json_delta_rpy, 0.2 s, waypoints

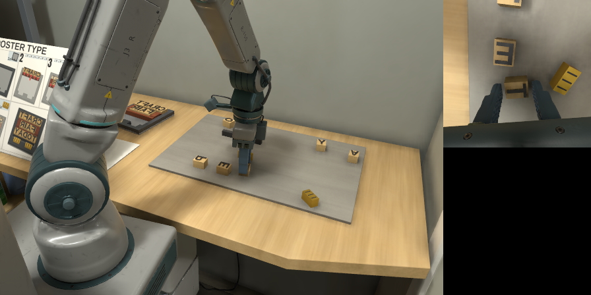R 399 -211 36, -1 0 -100, 100 8 -1, 37. Base. Camera -306 -354 503, 83 24 -51, 28 -96 2

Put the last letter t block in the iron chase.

{"arm": {"position": {"x": 0.0, "y": 0.0, "z": -0.1}, "grip": 0.31}, "base": {"forward": 0.0, "left": -0.1, "turn_left": 0.0}}
